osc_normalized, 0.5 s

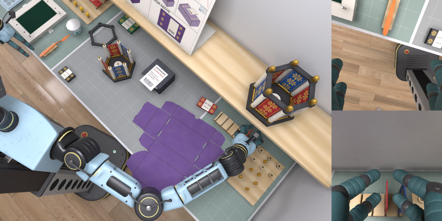R 453 -739 166, 78 -22 -59, -27 -96 0, 16, tips 19 -16 131, 19 16 131, -19 16 131, -19 -16 131. L 326 321 190, 0 0 -100, 0 -100 0, 112, tips 19 66 131, 19 -66 131, -19 -66 131, -19 66 131. Base. Camera 121 -524 1154, 25 13 -96, 47 -88 0

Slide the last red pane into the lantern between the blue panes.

[0.072, -0.006, -0.170, 0.000, 0.000, 0.000, 0.71, 0.000, 0.000, 0.000, 0.000, 0.000, 0.000, 0.000, 0.000, 0.000, 0.000, 0.000, 0.000, -0.001, 0.002, -0.001, 0.000, 0.000, 0.000, -1.00, 0.000, 0.000, 0.000, 0.000, 0.000, 0.000, 0.000, 0.000, 0.000, 0.000, 0.000, 0.000, 0.000, 0.000, 0.000]
